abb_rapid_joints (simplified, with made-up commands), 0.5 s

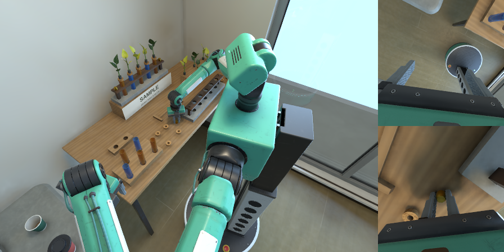R joints 69 59 -99 115 -113 70 -60, 464 -285 865, 0 0 -100, -85 -52 0, 20. L joints 5 91 20 129 107 -108 42, 365 433 1222, 0 0 -100, 0 -100 0, 110. Torso joints 732. Base. Camera 66 548 1852, 23 -62 -75, -94 -35 0
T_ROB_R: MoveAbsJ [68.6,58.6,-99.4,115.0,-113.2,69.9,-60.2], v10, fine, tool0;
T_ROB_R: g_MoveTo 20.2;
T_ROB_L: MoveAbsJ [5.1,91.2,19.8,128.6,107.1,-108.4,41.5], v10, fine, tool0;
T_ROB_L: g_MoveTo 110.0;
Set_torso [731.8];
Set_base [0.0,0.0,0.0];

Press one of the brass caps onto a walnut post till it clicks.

T_ROB_R: MoveAbsJ [76.5,66.8,-95.6,124.7,-105.3,78.0,-68.7], v200, fine, tool0;
T_ROB_R: g_MoveTo 0.2;
T_ROB_L: MoveAbsJ [5.2,91.2,19.8,128.6,107.2,-108.4,41.6], v10, fine, tool0;
Set_base [-0.1,0.2,0.0];
